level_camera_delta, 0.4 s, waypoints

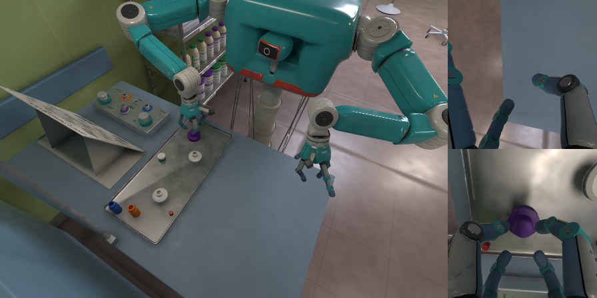R -104 647 595, 1 100 0, -94 0 -35, 46, tips 0 -30 123, 29 0 123, 0 30 123, -29 0 123. L 298 584 328, 12 92 -37, -97 4 -24, 36, tips 0 25 124, 96 0 108, 0 -24 123, -96 0 108. Base. Camera 1578, 3 81 59, 100 -3 0

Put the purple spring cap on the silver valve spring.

R498541498500502500499t500500500i500500500m500500500r500500500 L499500500499500500501i499500500m500499500r500500500 B500500500
